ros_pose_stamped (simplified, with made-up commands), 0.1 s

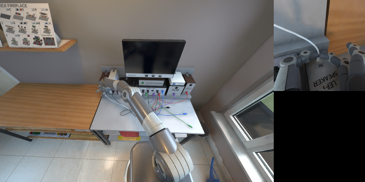R 781 511 90, 35 33 -88, 11 92 39, 2, tips 0 -16 158, 30 95 176, 0 9 161, -30 96 176. Base. Camera 18 154 921, 68 -3 -74, -4 -100 0
pose: {position: {x: 0.7809, y: 0.5110, z: 0.0901}, orientation: {x: 0.090, y: 0.965, z: 0.184, w: 0.163}}
gripper: {position: 0.0019}
thumb: {thumb_x: 0.0000, thumb_y: -0.0160, thumb_z: 0.1584}
index: {index_x: 0.0303, index_y: 0.0950, index_z: 0.1762}
middle: {middle_x: 0.0000, middle_y: 0.0092, middle_z: 0.1611}
ring: {ring_x: -0.0303, ring_y: 0.0957, ring_z: 0.1762}
base: {forward: 0.0000, left: 0.0000, turn_left: 0.000}

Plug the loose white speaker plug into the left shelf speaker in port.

pose: {position: {x: 0.7977, y: 0.5035, z: 0.0950}, orientation: {x: 0.091, y: 0.964, z: 0.185, w: 0.170}}
gripper: {position: 0.0000}
thumb: {thumb_x: 0.0000, thumb_y: 0.0007, thumb_z: 0.1474}
index: {index_x: 0.0303, index_y: 0.0951, index_z: 0.1763}
middle: {middle_x: 0.0000, middle_y: -0.0176, middle_z: 0.1420}
ring: {ring_x: -0.0303, ring_y: 0.0957, ring_z: 0.1759}
base: {forward: -0.0001, left: 0.0000, turn_left: 0.000}
